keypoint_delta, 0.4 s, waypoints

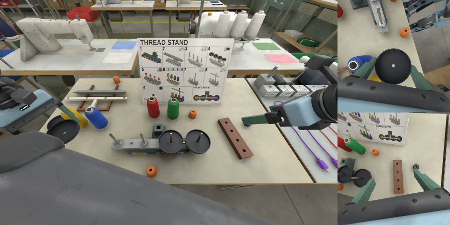R 277 271 197, -19 87 46, 92 0 38, 104. L -345 324 170, 29 94 -17, -49 0 -87, 90. Base. Head 17 53. Camera 1221, 0 80 60, 100 0 0

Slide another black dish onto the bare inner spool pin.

R558496510508500517517500492 L596486509507500513493499488 B500500500
